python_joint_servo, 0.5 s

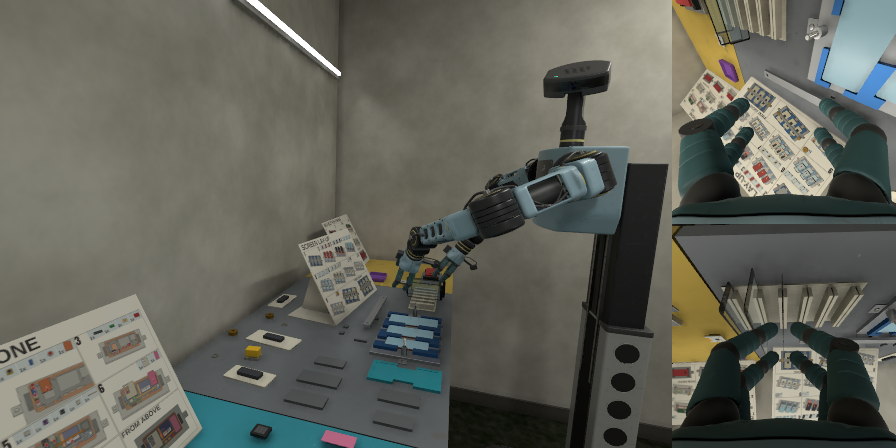R joints 67 68 -118 126 9 -53 6, 405 -243 106, 56 3 -83, 0 100 3, 12, tips 19 -14 131, 19 14 131, -19 14 131, -19 -14 131. L joints 69 41 -97 97 70 -27 -22, 522 26 170, 34 -60 -72, 0 77 -64, 72, tips 19 44 131, 19 -44 131, -19 -44 131, -19 44 131. Torso joints 832. Base. Camera 372 1243 521, 30 -94 -15, -95 -31 2
right.servo_j([1.176, 1.191, -2.051, 2.206, 0.148, -0.933, 0.108])
right.gripper.move(0.012)
right.move_thumb(0.019, -0.014, 0.131)
right.move_index(0.019, 0.014, 0.131)
right.move_middle(-0.019, 0.014, 0.131)
right.move_ring(-0.019, -0.014, 0.131)
left.servo_j([1.197, 0.712, -1.695, 1.690, 1.230, -0.479, -0.390])
left.gripper.move(0.072)
left.move_thumb(0.019, 0.044, 0.131)
left.move_index(0.019, -0.044, 0.131)
left.move_middle(-0.019, -0.044, 0.131)
left.move_ring(-0.019, 0.044, 0.131)
torso.move(0.832)
base.move(0.000, 0.000, 0.000)

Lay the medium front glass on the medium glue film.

right.servo_j([1.136, 1.152, -2.052, 2.150, 0.106, -0.914, 0.147])
right.move_thumb(0.019, -0.013, 0.131)
left.servo_j([1.195, 0.711, -1.695, 1.688, 1.230, -0.474, -0.392])
left.move_thumb(0.019, 0.044, 0.130)
left.move_middle(-0.019, -0.044, 0.130)
